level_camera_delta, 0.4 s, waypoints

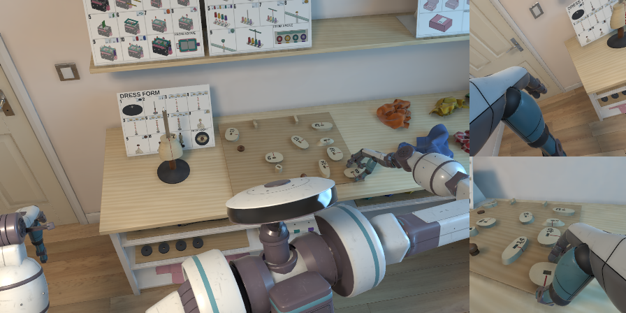R 551 1319 1154, -55 82 -13, -24 -1 97, 39, tips 21 18 153, 21 101 155, 9 54 93. L -581 1044 634, 0 100 0, 38 0 -92, 119, tips 22 14 152, 30 -130 154, 6 -130 154. Base. Camera 2150, 1 73 68, 100 -1 0

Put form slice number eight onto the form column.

R500500500500500500491t500505500i501491500m500500500 L500500500 B500500500
